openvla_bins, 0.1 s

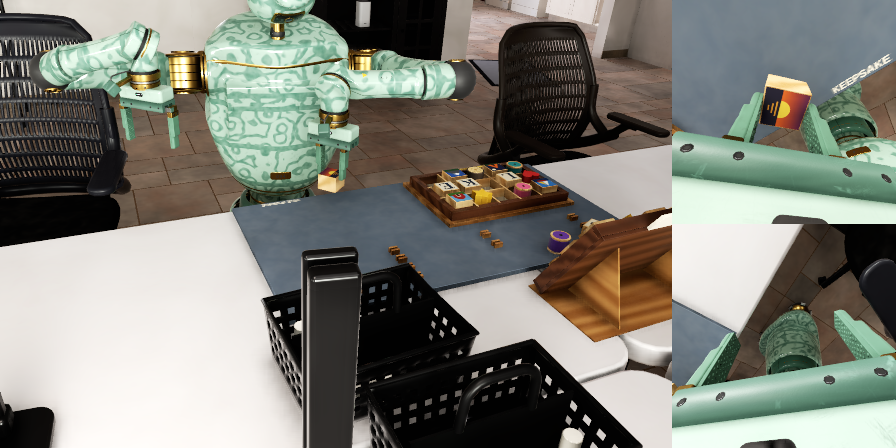R -416 -194 1316, -3 87 48, -93 -20 31, 110. L -11 -124 1384, -4 87 49, -89 -26 38, 47. Base. Camera 681, 3 -87 -49

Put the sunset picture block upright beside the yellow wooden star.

128 128 128 128 128 128 255 150 127 129 129 101 112 86 128 128 128
